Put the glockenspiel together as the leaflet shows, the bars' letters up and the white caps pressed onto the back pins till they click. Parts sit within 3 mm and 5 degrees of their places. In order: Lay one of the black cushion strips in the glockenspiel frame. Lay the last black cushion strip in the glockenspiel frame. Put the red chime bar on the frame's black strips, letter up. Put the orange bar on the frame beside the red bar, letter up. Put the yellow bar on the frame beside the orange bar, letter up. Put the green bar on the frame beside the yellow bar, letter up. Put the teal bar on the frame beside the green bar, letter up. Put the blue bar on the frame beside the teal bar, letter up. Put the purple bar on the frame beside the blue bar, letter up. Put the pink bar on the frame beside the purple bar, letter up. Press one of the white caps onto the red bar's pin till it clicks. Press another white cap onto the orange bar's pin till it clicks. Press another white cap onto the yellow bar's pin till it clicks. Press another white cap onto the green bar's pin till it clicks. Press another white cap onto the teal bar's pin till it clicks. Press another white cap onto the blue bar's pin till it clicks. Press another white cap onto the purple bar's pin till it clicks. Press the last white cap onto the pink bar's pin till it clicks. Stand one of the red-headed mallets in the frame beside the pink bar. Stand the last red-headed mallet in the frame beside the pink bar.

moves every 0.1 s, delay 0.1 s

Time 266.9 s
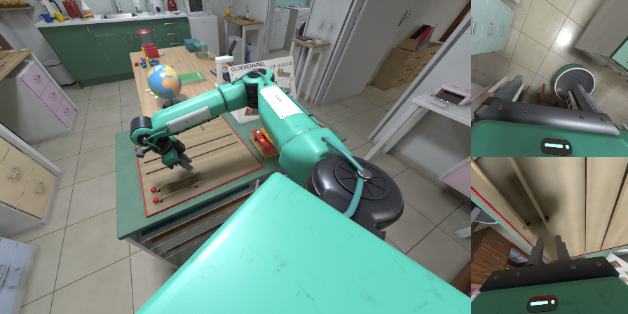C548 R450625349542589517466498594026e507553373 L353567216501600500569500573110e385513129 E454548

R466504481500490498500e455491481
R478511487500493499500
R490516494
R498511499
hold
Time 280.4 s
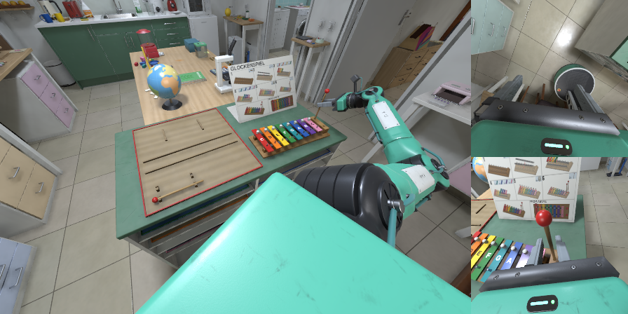C548 R608609442440548564573499568026e625591315 L352567217501600500569500573110e384513129 E454548

R508497490
R516497480
R518497470500499500500
R512496464499498499500e508504471
R491498464497495495500e508500473
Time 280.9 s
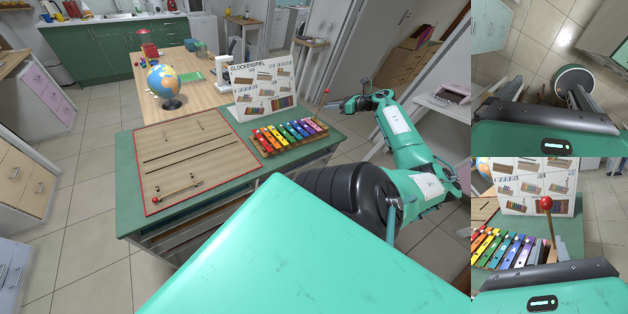C548 R615608430440549563572499569026e628593305 L352567217501600500569500573110e383513129 E454548

R469500467495491491500e509492478
R457502470494490489500e509488484
R453502471494490490500e508486488
R453501472494491491500e506486493
R453502472494491490500e506483497
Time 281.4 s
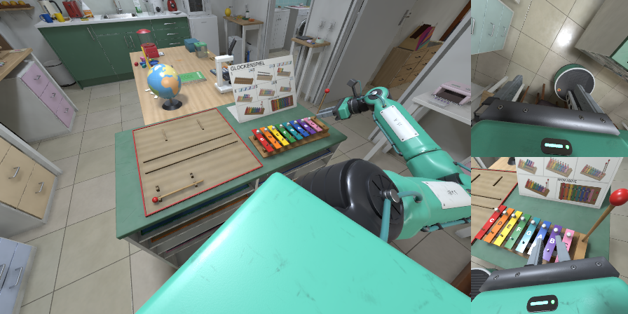C548 R593609414441566547559495580026e632587296 L352567217501600500569500573110e384513130 E454548

R454503472494490490500e505483501
R454502472494490491500e504484504
R454501473494491491500e503483509
R454502473494491490500e502482513
R455502472494491490500e500483517
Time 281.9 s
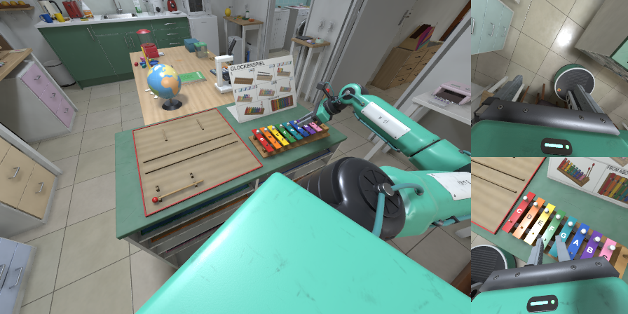C548 R568611399449581530543494590026e635577299 L352567217501600500569500573110e384513130 E454548

R454502472494491490500e497483524
R455503473494491490500e496484527
R457503473494491491500e493483531
R456503473494490491500e490483536
R456503473494491491500e486485540
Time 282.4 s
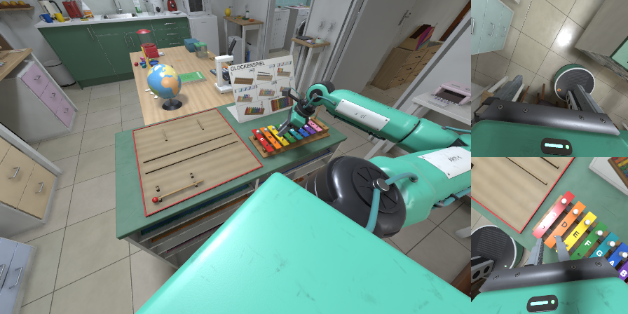C548 R542612384462592512526498597026e632568315 L352567217501600500569500573110e384513130 E454548

R457504474497492490500e482486542
R457504474500491489500e477487545
R457504475501491489500
R457504475501491489500
R457505475501491489500
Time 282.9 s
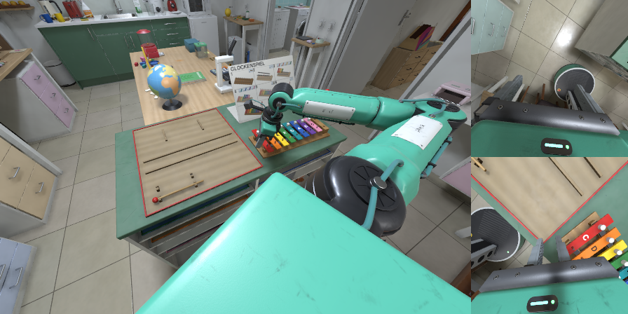C548 R518616370481598506509496599026e617560341 L352567217501600500569500573110e384513129 E454548

R457505476502491489500
R458505476502491489500
R458505476501492489500
R457506476501492489500e427487543
R457506476501491489500
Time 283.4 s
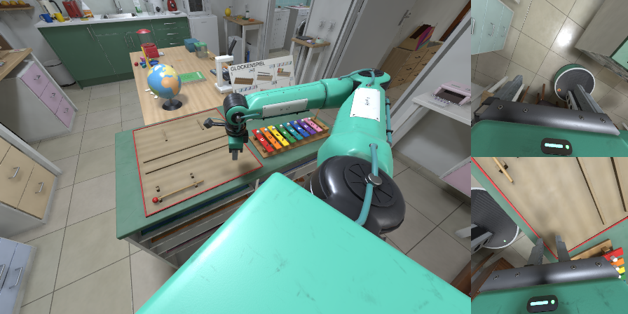C548 R493619357502600508491493599026e583552368 L352566217501600500569500573110e384513129 E454548

R458504476501491490500
R457505476501491490500
R457506476502492489500
R457506476502491489500e416495506
R457505477501491489500e420495498
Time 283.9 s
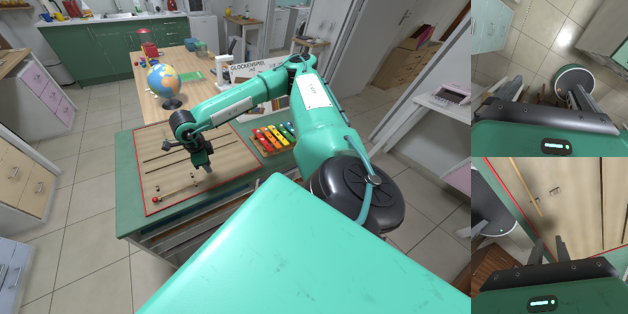C548 R469622344522597512473494596026e539548378 L352567217501600500569500573110e385513129 E454548

R457505477501491489500
R458506477501492490500
R459505478502492490500
R463506480502492490500
R469507483501493492500
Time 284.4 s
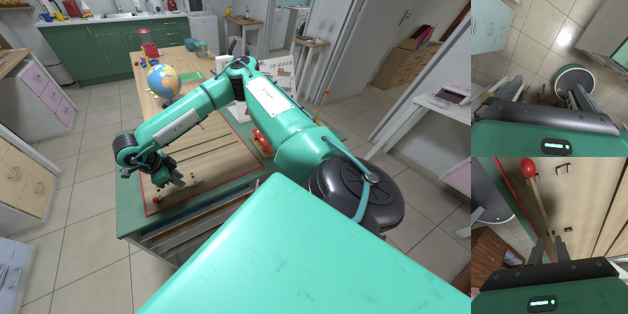C548 R446626332539590520458499591026e499550370 L353567216501600500569500573110e385513129 E454548

R481512490500496496500
R492516496500498499500
R499510500
hold
R501500499
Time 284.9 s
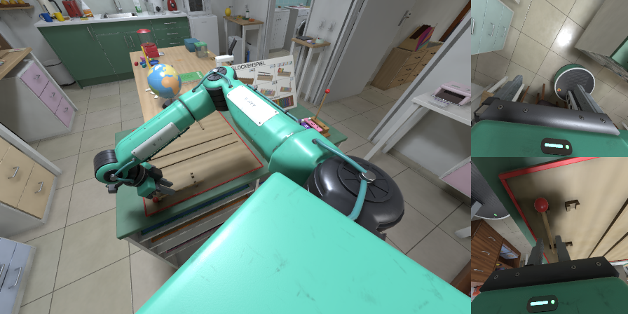C548 R440631329542588522454500589026e491554366 L353567217501600500569500572110e385513129 E454548

hold
hold
hold
R503499501
R503500502
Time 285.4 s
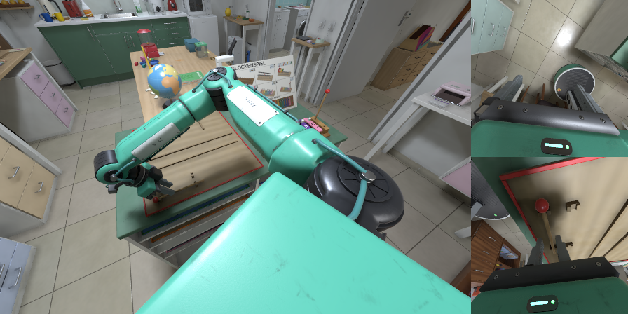C548 R441631329542588522454500589026e491554366 L353567217501600500569500573110e385513129 E454548

hold
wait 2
R501500500
R502502500
R502504500
R502504500
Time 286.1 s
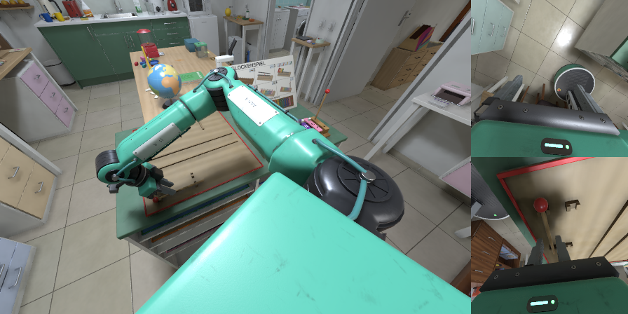C548 R441632330542588522454500589026e492554366 L353567217501600500569500573110e385513129 E454548

R501504500
R501504500
R501505500
R501505500
R502504500
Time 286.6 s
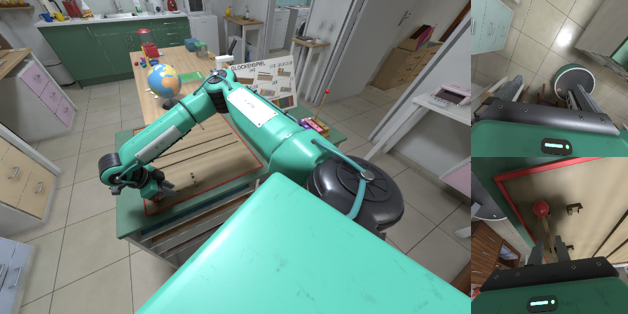C548 R441635330542588522454500589026e491556366 L353567217501600500569500573110e385513129 E454548

R502504500
R501505500
R501505500
R501504500
R501504500
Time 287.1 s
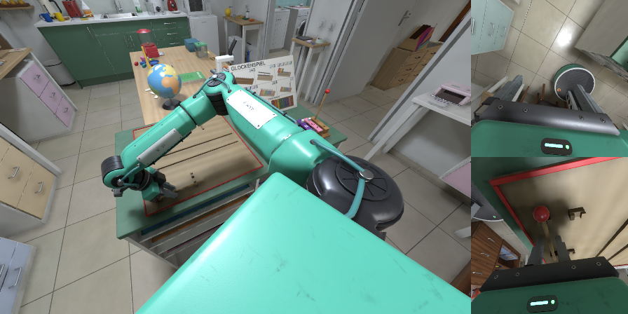C548 R441638330542588522454500589026e491558366 L353567217501600500569500573110e385513129 E454548

R501505500
R501505500
R501499500
hold
hold
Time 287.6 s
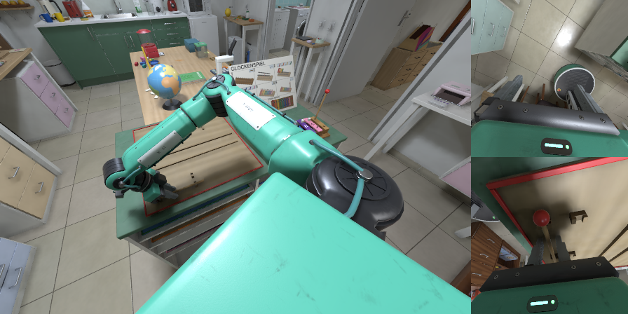C548 R441639330542588522454500589026e491558366 L353567217501600500569500573110e385513129 E454548

hold
hold
hold
R501499500500500500474
hold
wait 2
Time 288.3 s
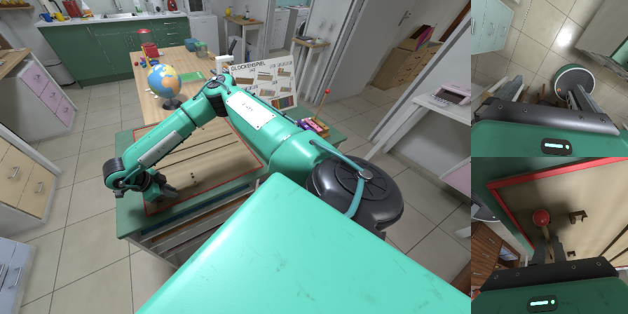C548 R441639330542588522454500589007e491558365 L353567217501600500569500573110e385513129 E454548

hold
hold
R502488500
R503474500
R507465503500501501500
R515463507500503503500
